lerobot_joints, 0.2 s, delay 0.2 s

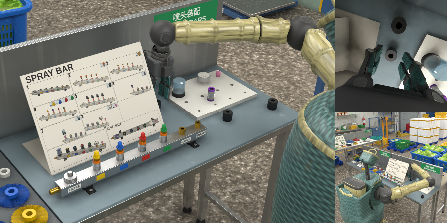R joints 96 38 88 95 -84 -88 65, 798 -119 58, 2 6 -100, -14 -99 -6, 52. Torso joints 505. Base. Camera -344 1092 1050, 56 -63 -54, -72 -69 4
{"j1.pos": 95.8, "j2.pos": 38.0, "j3.pos": 88.1, "j4.pos": 94.9, "j5.pos": -84.5, "j6.pos": -88.1, "j7.pos": 64.7, "grip.pos": 47, "t1.pos": 505.0, "forward.pos": 0.0, "left.pos": 0.0, "turn_left.pos": 0.0}

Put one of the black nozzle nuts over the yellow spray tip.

{"j1.pos": 93.8, "j2.pos": 37.9, "j3.pos": 87.6, "j4.pos": 95.1, "j5.pos": -86.2, "j6.pos": -86.4, "j7.pos": 64.9, "grip.pos": 47, "t1.pos": 505.7, "forward.pos": -0.1, "left.pos": 0.0, "turn_left.pos": 0.0}
